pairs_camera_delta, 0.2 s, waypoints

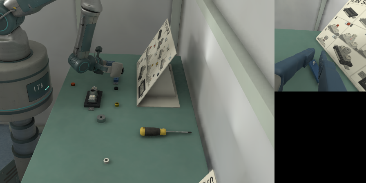R -101 -127 1540, 62 1 78, 74 31 -59, 18. Camera 1601, 3 -85 -53

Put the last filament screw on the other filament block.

position x=+5 y=+7 z=+17 rotation rx=+0.3 ry=+1.3 rz=+0.8
